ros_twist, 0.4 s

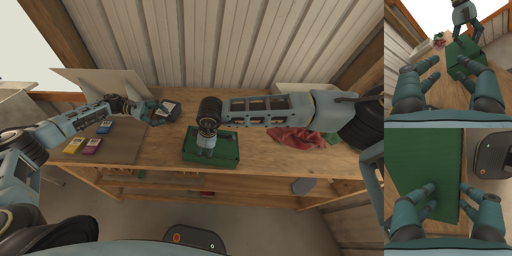R 427 11 951, 15 -1 -99, -99 4 -15, 42, tips 18 -31 130, 19 28 130, -19 29 130, -19 -31 130. L 510 204 1021, 1 -98 -18, -86 8 -50, 30, tips 18 23 131, 19 -23 131, -19 -23 131, -19 23 131. Base. Head 10 48. Camera 132 15 1397, 66 12 -74, 17 -98 0

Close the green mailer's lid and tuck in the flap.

right_twist: {linear: {x: -0.008, y: 0.000, z: -0.017}, angular: {x: 0.01, y: 0.17, z: 0.00}}
right_gripper: {position: 0.035}
right_thumb: {thumb_x: 0.000, thumb_y: 0.000, thumb_z: 0.003}
right_index: {index_x: 0.000, index_y: 0.006, index_z: 0.003}
right_middle: {middle_x: 0.000, middle_y: 0.005, middle_z: 0.002}
right_ring: {ring_x: 0.000, ring_y: -0.005, ring_z: 0.003}
left_twist: {linear: {x: 0.000, y: 0.000, z: 0.000}, angular: {x: 0.00, y: 0.00, z: 0.00}}
left_gripper: {position: 0.030}
left_thumb: {thumb_x: 0.000, thumb_y: 0.000, thumb_z: 0.000}
left_index: {index_x: 0.000, index_y: 0.000, index_z: 0.000}
left_middle: {middle_x: 0.000, middle_y: 0.000, middle_z: 0.000}
left_ring: {ring_x: 0.000, ring_y: 0.000, ring_z: 0.000}
cmd_vel: {linear: {x: 0.000, y: 0.000}, angular: {z: 0.000}}
head: {pan: 0.00, tilt: 0.00}
